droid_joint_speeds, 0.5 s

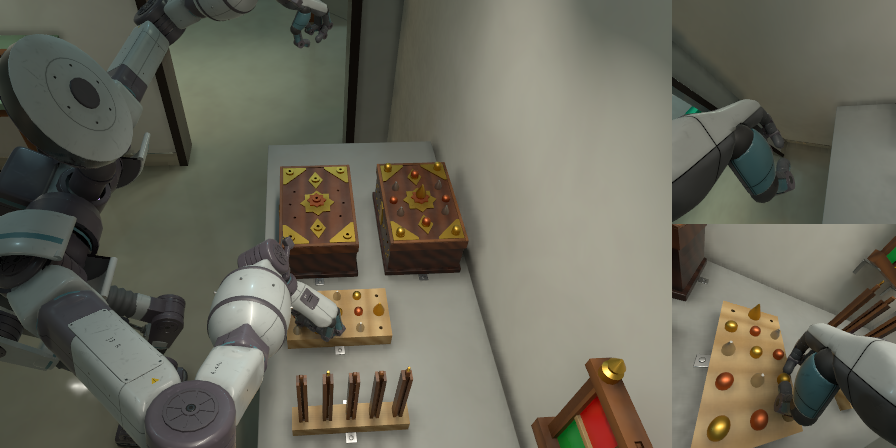R joints 143 48 -120 136 -127 88 -58, 609 -180 47, 0 0 -100, 87 -50 0, 5, tips 24 39 133, 27 74 135, 9 54 83. L joints 152 83 -84 112 70 -103 60, 623 557 375, -1 0 -100, -77 -64 1, 10, tips 24 -37 133, 26 -79 135, 9 -54 93. Torso joints 290. Base. Camera 587 -807 1130, 6 66 -74, 100 -6 2

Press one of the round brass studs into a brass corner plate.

[0.19, -0.21, 0.22, -0.08, 0.40, 0.11, -0.01, 1.00, -0.001, -0.011, 0.006, -0.002, 0.012, 0.006, 0.000, 0.003, -0.007, 0.00, 0.00, 0.00, 0.00, 0.00, 0.00, 0.00, 0.91, 0.000, 0.000, 0.000, 0.000, 0.000, 0.000, 0.000, 0.000, 0.000, 0.000, 0.000, 0.000, 0.000]
